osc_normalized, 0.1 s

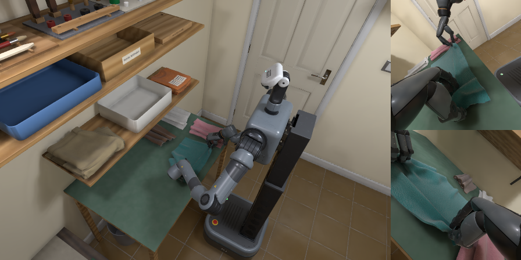R 368 -113 47, 5 0 -100, 99 15 5, 2, tips 18 30 123, 24 48 124, 6 48 125, -13 47 121. L 402 197 29, 0 -4 -100, -14 99 -4, 50, tips 17 -13 124, 27 -80 125, 6 -80 125, -16 -80 121. Base. Camera -8 998 1365, 29 -64 -71, -88 -47 7

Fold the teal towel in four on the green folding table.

[0.001, 0.001, 0.006, 0.005, -0.009, 0.000, 1.00, 0.000, 0.000, 0.000, 0.000, 0.000, 0.000, 0.000, 0.000, 0.000, 0.000, 0.000, 0.000, -0.001, 0.005, 0.043, -0.007, 0.002, 0.028, -0.05, 0.000, 0.000, 0.000, 0.000, 0.000, 0.000, 0.000, 0.000, 0.000, 0.000, 0.000, 0.000, 0.000, 0.000, 0.000]
